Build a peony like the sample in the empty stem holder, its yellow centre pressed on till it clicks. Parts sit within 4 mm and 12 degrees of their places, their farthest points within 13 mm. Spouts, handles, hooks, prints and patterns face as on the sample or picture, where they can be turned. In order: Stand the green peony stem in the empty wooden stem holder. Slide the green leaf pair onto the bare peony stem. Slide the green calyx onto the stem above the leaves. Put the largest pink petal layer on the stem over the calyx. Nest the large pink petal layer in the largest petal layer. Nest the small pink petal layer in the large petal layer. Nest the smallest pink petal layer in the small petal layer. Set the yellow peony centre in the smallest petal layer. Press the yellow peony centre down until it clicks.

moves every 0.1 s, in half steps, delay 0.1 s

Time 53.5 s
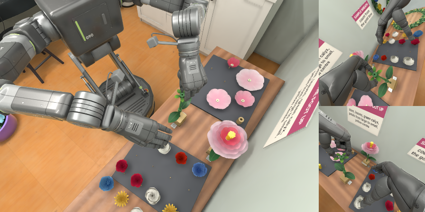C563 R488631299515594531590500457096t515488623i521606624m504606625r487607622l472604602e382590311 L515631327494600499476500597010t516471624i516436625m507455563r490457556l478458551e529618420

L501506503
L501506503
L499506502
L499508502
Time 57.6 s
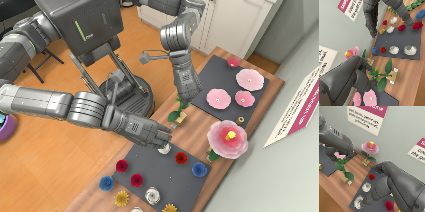C563 R488631299515594531590500457096t515488623i521606624m504606625r487607622l472604602e382590311 L515638327510599513474490596009t516470624i516437625m507455562r490457556l478458551e526616415

L499510502
L499510502
L499510504
L499510504
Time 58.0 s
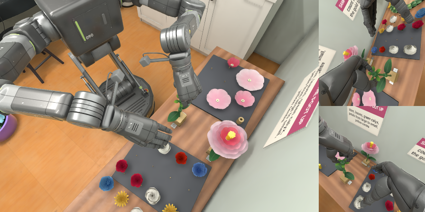C563 R488631299515594531590500457096t515488623i521606624m504606625r487607622l472604602e382590311 L515640327511599513474490596009t516470624i516437625m507455562r490457556l478458551e526617415

L500512504
L501510503t499492498
L499510502
L499508502
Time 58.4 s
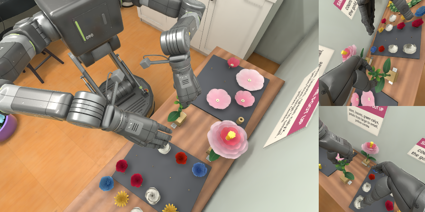C563 R488631299515594531590500457096t515488623i521606624m504606625r487607622l472604602e382590311 L515643327510599513474490596009t516470624i516437625m507455562r490457556l478458551e526619415

L499508502
L499506502
L499506502
L499506502
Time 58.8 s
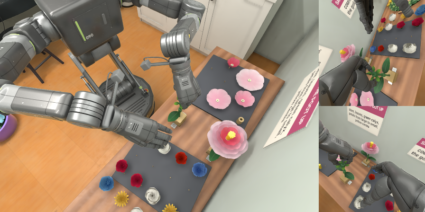C563 R488631299515594531590500457096t515488623i521606624m504606625r487607622l472604602e382590311 L515645327510599513474490596009t515470624i516437625m507455562r490457556l478458551e526620416

L499498502
hold
Lt502492498
hold
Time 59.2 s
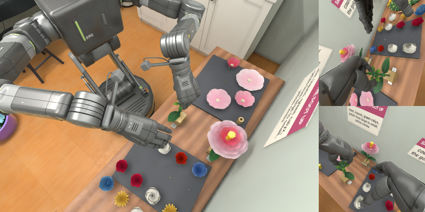C563 R488631299515594531590500457096t515488623i521606624m504606625r487607622l472604602e382590311 L515645327510599513474490596008t515469624i516437625m507455562r490457556l478458551e526620416

hold
hold
hold
Lt501497500i500500501m500500501
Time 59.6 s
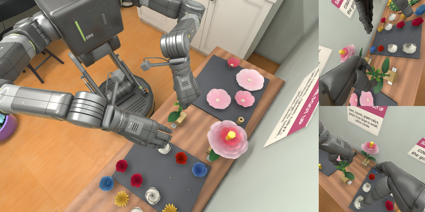C563 R488631299515594531590500457096t515488623i521606624m504606625r487607622l472604602e382590311 L515645327510599513474490596008t516469624i516437625m507455562r490457556l478458551e526620416

Lt500511503i499486503m500500502r500500501
Lt499528503i499471502m499501507r500502503l500500501
Lt500536499i500465498r500502506l501502503
Lt500527497i500473496m500501508r500501504l500501505
